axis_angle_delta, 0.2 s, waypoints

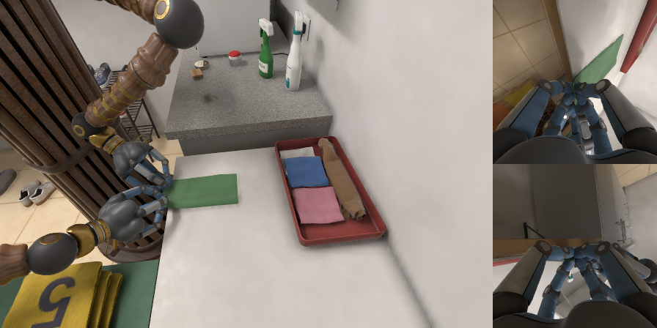R 424 -173 834, 17 86 -48, -52 49 69, 5, tips 0 -13 174, 10 -2 172, -1 11 173, -12 2 173. L 400 -110 834, 75 -5 -66, 41 82 40, 2, tips 0 11 177, 13 -3 177, 1 -11 176, -11 2 176. Base. Camera 834 -444 1419, -26 62 -74, 94 33 -5

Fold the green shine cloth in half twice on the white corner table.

right position: 0.1 -0.2 0.1; rotation: -0.57 -0.41 -0.71 0.1; gripper: 0.0; thumb: 0.0 1.0 -0.6; index: -1.4 0.2 -1.0; middle: 0.1 -1.6 -1.0; ring: 1.7 -0.2 -1.1
left position: -0.1 0.1 0.0; rotation: 0.41 0.91 -0.11 0.1; gripper: 0.0; thumb: 0.0 -1.6 -1.0; index: -2.5 0.3 -1.6; middle: -0.1 2.2 -1.6; ring: 2.2 -0.1 -1.6
base: 0.0 0.0 0.0
